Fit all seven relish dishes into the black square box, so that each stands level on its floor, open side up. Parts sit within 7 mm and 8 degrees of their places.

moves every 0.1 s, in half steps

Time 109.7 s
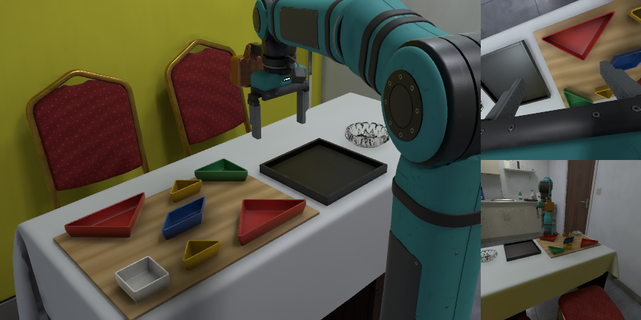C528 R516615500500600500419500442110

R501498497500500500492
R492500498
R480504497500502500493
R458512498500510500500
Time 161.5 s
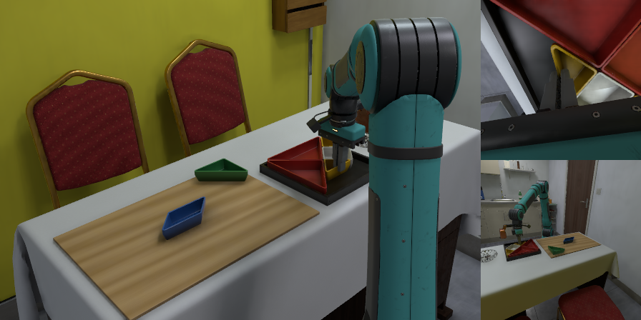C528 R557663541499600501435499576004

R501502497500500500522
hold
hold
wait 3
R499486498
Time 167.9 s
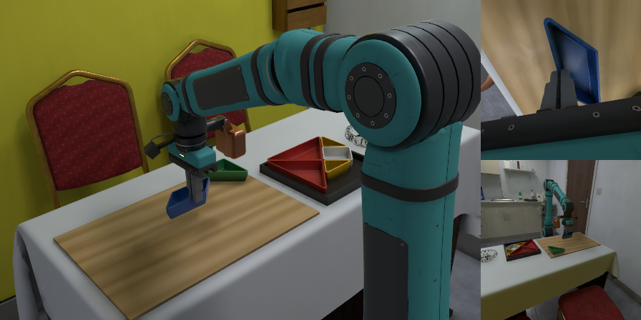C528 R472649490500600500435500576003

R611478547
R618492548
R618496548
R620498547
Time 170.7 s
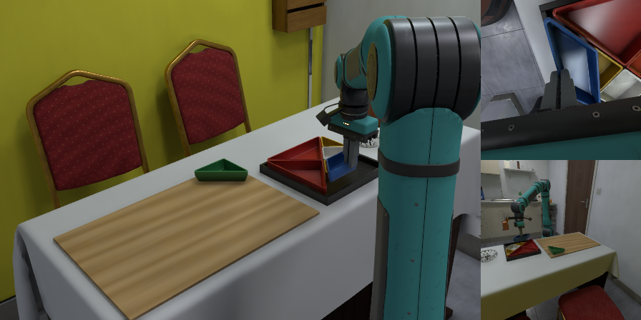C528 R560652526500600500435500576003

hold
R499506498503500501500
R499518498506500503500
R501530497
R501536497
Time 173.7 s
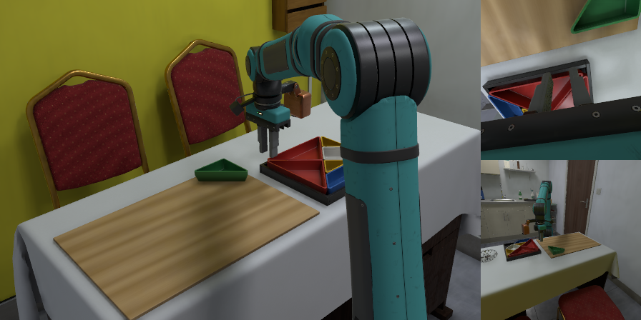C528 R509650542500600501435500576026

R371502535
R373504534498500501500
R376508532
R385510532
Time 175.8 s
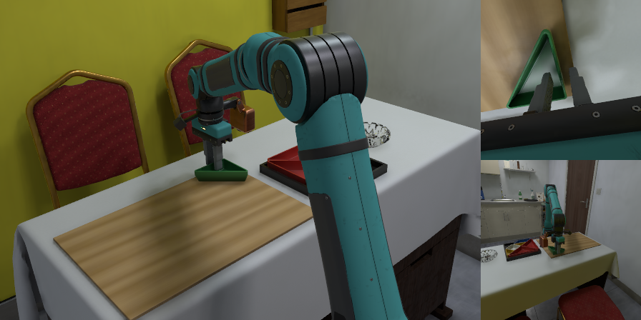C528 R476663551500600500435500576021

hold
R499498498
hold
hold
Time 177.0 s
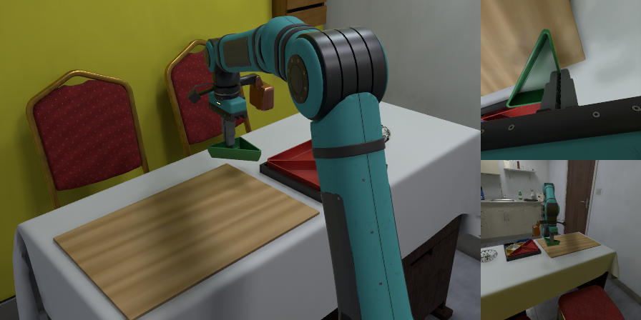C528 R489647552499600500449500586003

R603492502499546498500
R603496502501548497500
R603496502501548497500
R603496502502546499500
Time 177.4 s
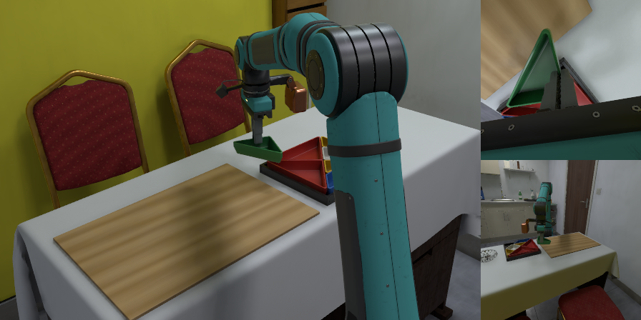C528 R507646552500600500476500597003

R603496502500546500500
R603496502500546500500
R603498502499546498500
R603496502499546498500
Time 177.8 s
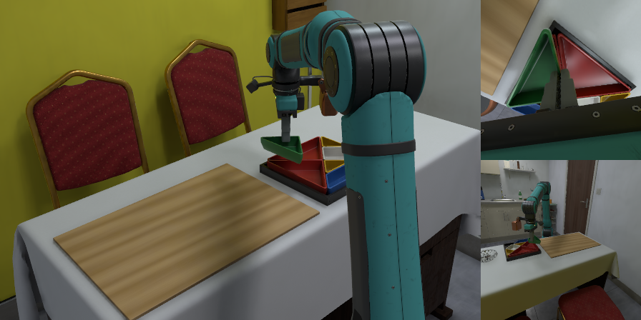C528 R526646553500600500504500600003

R601496503499546498500
R601496503500548500500
R601496503502548499500
R603496502502546499500
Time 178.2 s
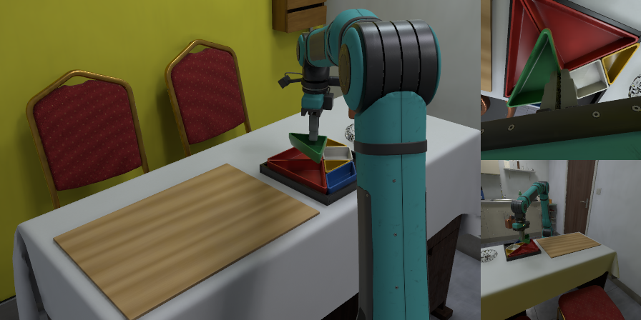C528 R544646554500600500533500594003

R603498502499546498500
R603500502499546498500
R601506503499548498500
R600510501500546500500
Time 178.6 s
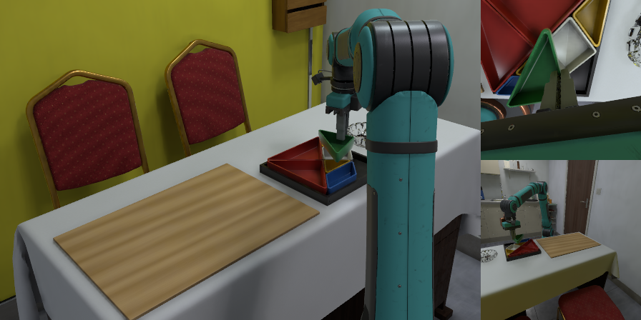C528 R562647554500600500558500581003

R600516501500544500500
R596520501500540500500
R580520501499528498500
R556516499499516498500
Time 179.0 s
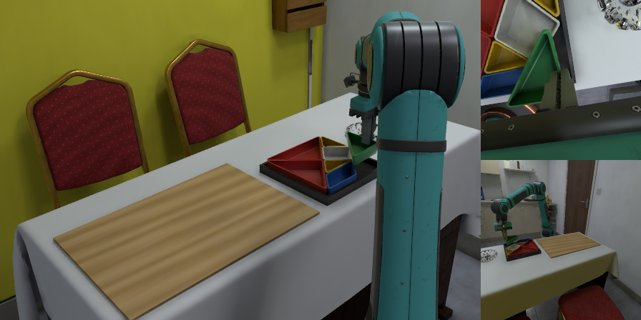C528 R578651554500600500575501567003

R531508499
hold
hold
hold
R498506496
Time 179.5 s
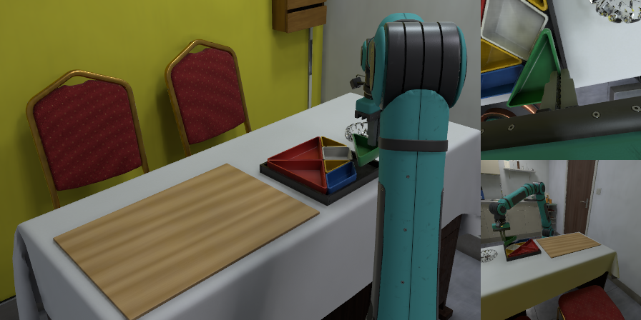C528 R580652555500600499576500565003

R498516496497498504500
R499530498
R499536498
R499538498
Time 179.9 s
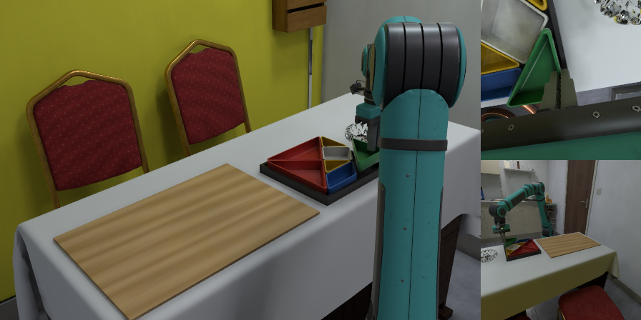C528 R580657555499600498575502566003

R498532496
R499524498
R499516498
R501508497
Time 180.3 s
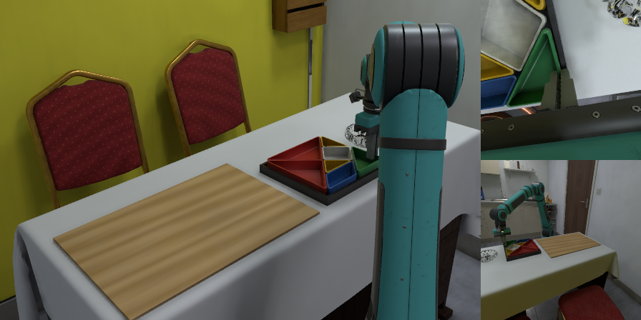C528 R580662555499600498575502566003

R501504497500500500523
hold
hold
hold
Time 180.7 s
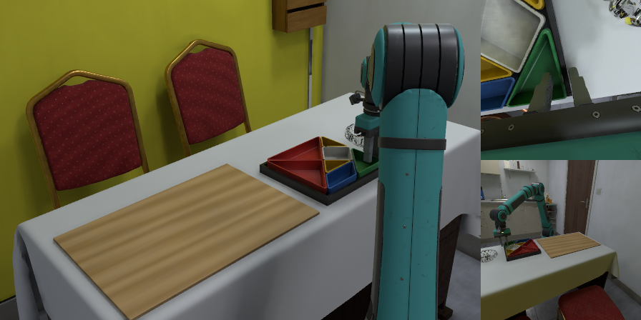C528 R580663555499600498575502566026

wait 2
R499484498
R499468498
R498436496
R500410496500500500540
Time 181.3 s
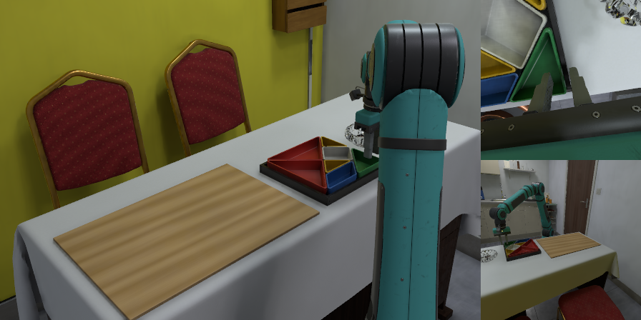C528 R580659555499600498575502566026

R501388497502500499540
R501384497500500500540
R499402498500500500540
R499430498500500500533
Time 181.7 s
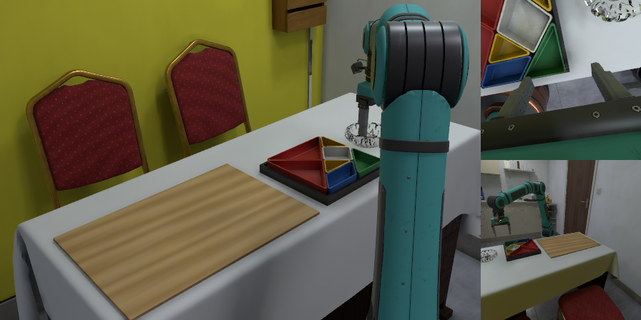C528 R580640554499600498575502566097

R499464498
hold
hold
hold
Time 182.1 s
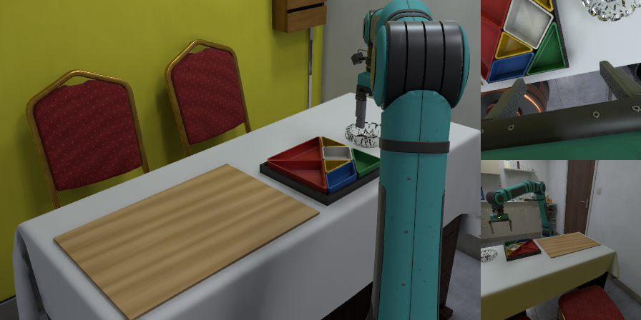C528 R580636554499600498575502566110

hold
hold
hold
hold
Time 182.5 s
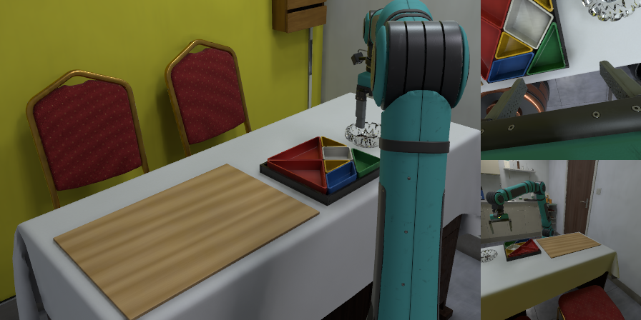C528 R580636554499600498575502566110

hold
hold
hold
hold
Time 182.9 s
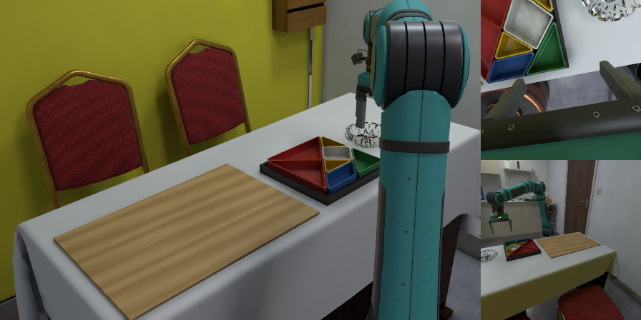C528 R580636554499600498575502566110

done
